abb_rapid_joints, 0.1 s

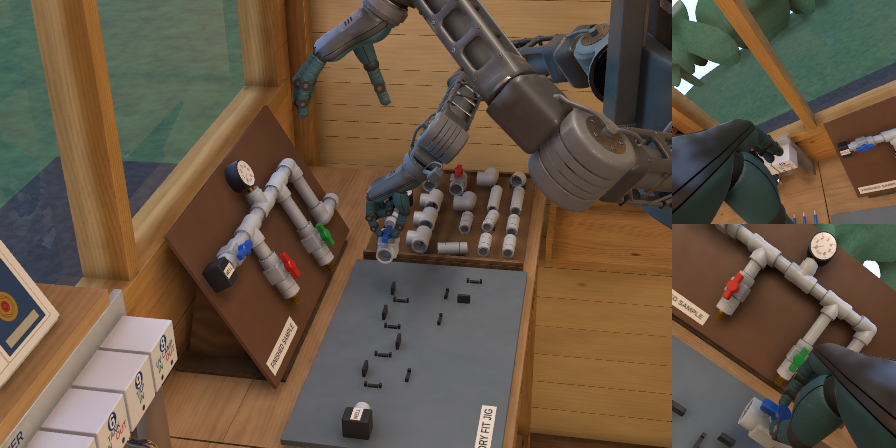R joints 56 60 -75 130 31 -87 88, 463 -220 134, 1 0 -100, 95 -32 1, 7, tips 15 33 124, 15 64 125, 7 45 63, -10 43 56. L joints 111 34 -69 88 -104 101 -130, 566 143 554, 0 0 -100, -100 0 0, 96, tips 15 12 123, 21 -106 124, 4 -106 125, -13 -107 122. Torso joints 629. Base. Camera 686 1536 1107, -6 -88 -47, -99 10 -5
T_ROB_R: MoveAbsJ [55.8,60.1,-74.7,130.1,30.5,-87.5,87.6], vmax, fine, tool0;
T_ROB_R: g_MoveTo 6.6;
T_ROB_R: Set_thumb [15.1,32.5,123.8];
T_ROB_R: Set_index [15.1,63.5,125.1];
T_ROB_R: Set_middle [6.5,44.8,62.9];
T_ROB_R: Set_ring [-10.3,42.8,55.6];
T_ROB_L: MoveAbsJ [111.1,33.9,-69.5,88.0,-103.8,100.8,-129.6], vmax, fine, tool0;
T_ROB_L: g_MoveTo 96.0;
T_ROB_L: Set_thumb [15.1,12.0,123.1];
T_ROB_L: Set_index [21.1,-105.6,124.2];
T_ROB_L: Set_middle [4.0,-106.2,125.3];
T_ROB_L: Set_ring [-12.6,-106.9,121.5];
Set_torso [629.3];
Set_base [0.0,0.0,0.0];

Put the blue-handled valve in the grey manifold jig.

T_ROB_R: MoveAbsJ [58.0,48.7,-76.4,125.2,29.3,-93.5,89.9], vmax, fine, tool0;
T_ROB_R: g_MoveTo 0.0;
T_ROB_R: Set_thumb [16.2,45.6,119.8];
T_ROB_R: Set_index [17.3,50.3,121.1];
T_ROB_R: Set_middle [6.5,44.3,63.3];
T_ROB_R: Set_ring [-10.2,42.3,55.7];
Set_base [0.1,0.2,0.0];
